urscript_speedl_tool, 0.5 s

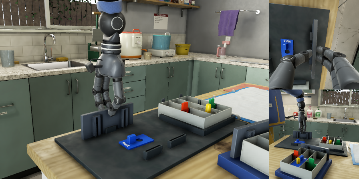R -77 242 705, -5 100 6, -66 -7 75, 6, tips 0 -15 176, 15 13 178, -15 14 178. Camera 333, 0 25 97, 100 -2 0

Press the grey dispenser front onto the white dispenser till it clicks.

speedl(in_tool([-0.075, 0.009, -0.100, 0.00, 0.00, 0.00]), a=5)
rq_move(255)
set_thumb([0.000, 0.000, 0.000])
set_index([0.000, 0.000, 0.000])
set_middle([0.000, 0.000, 0.000])
